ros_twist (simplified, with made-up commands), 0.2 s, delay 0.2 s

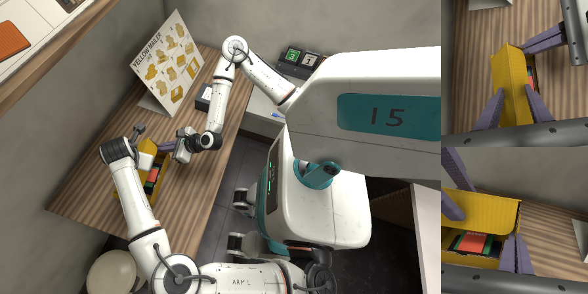R 549 -118 98, 81 -3 -59, -3 -100 1, 2. L 575 -17 160, 13 -26 -96, -99 2 -14, 45. Base. Camera 309 239 874, 0 -47 -88, -98 -16 9

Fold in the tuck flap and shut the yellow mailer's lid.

right_twist: {linear: {x: 0.000, y: 0.000, z: 0.000}, angular: {x: 0.00, y: 0.00, z: 0.00}}
right_gripper: {position: 0.000}
left_twist: {linear: {x: 0.005, y: -0.002, z: 0.000}, angular: {x: -0.02, y: -0.27, z: 0.00}}
left_gripper: {position: 0.029}
cmd_vel: {linear: {x: 0.000, y: 0.000}, angular: {z: 0.00}}
